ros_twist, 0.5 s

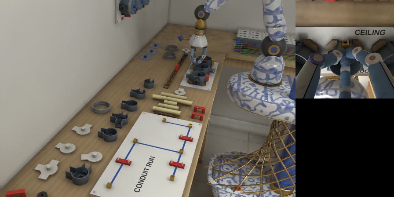R 408 -7 62, 1 0 -100, -51 -86 0, 0, tips 0 -4 146, 5 5 146, -5 5 148. Base. Camera 255 1476 655, 22 -84 -49, -96 -28 5

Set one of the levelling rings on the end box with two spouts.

twist: {linear: {x: 0.000, y: 0.000, z: 0.030}, angular: {x: 0.00, y: 0.00, z: 0.00}}
gripper: {position: 0.028}
thumb: {thumb_x: 0.000, thumb_y: -0.060, thumb_z: 0.016}
index: {index_x: 0.057, index_y: 0.033, index_z: 0.022}
middle: {middle_x: -0.063, middle_y: 0.036, middle_z: 0.025}
cmd_vel: {linear: {x: 0.000, y: 0.000}, angular: {z: 0.000}}
